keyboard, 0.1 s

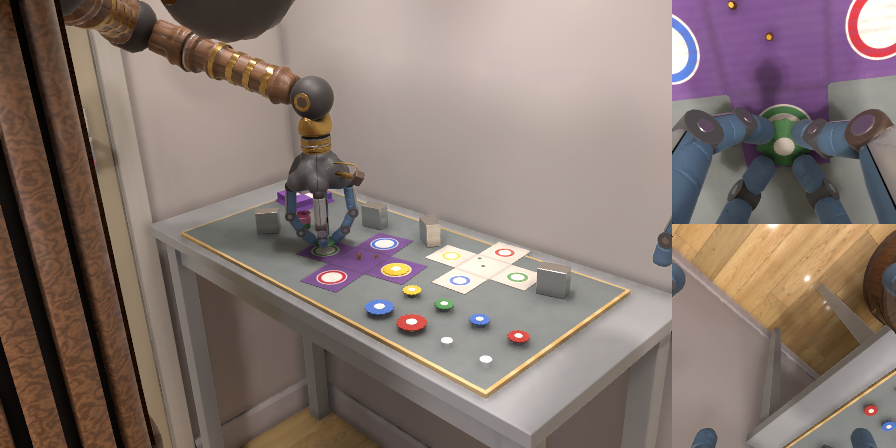R 423 356 620, 0 100 0, -65 0 76, 195, tips 0 -110 179, 109 0 179, 0 109 179, -109 0 179. L -64 552 1270, 0 100 0, -1 0 -100, 28, tips 0 22 178, 25 0 179, 0 -25 177, -24 0 179. Camera 598, -3 39 92, 100 7 0

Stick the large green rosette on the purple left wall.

L> f5 s1 x1
